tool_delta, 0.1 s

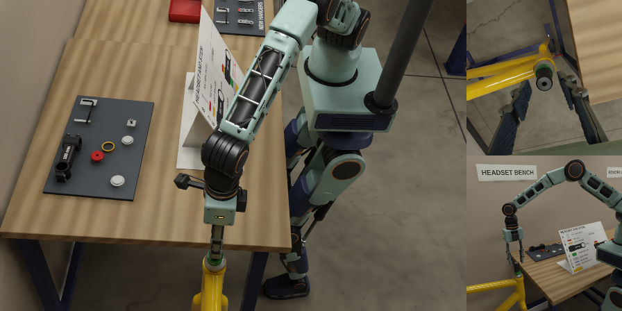R 44 989 623, 0 100 -1, 5 1 100, 50. Base. Camera 1167, 6 75 66, 100 -8 0

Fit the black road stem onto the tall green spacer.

R519514467500500508501
